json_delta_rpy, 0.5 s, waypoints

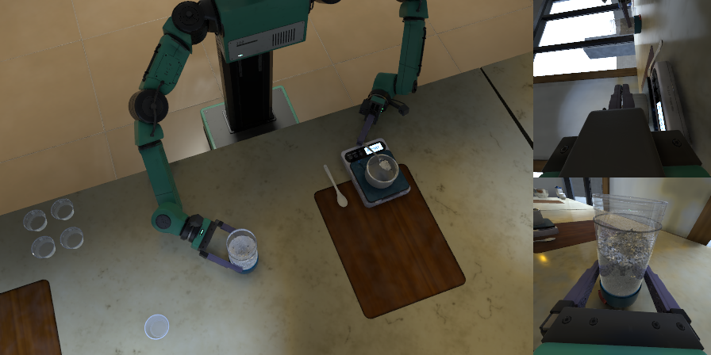R 653 -250 60, 65 72 -24, 74 -67 0, 74. L 451 172 88, 71 -70 6, 5 -4 -100, 2. Camera 1028 -318 1363, -40 14 -91, 33 94 0

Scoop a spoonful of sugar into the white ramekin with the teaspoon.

{"right": {"position": {"x": 0.2, "y": 0.3, "z": -0.2}, "rotation": {"roll": 0.0, "pitch": 0.1, "yaw": 0.0}, "grip": 0.85}, "left": {"position": {"x": 4.6, "y": -2.4, "z": 14.3}, "rotation": {"roll": -16.7, "pitch": 10.9, "yaw": 0.3}, "grip": 0.00}}
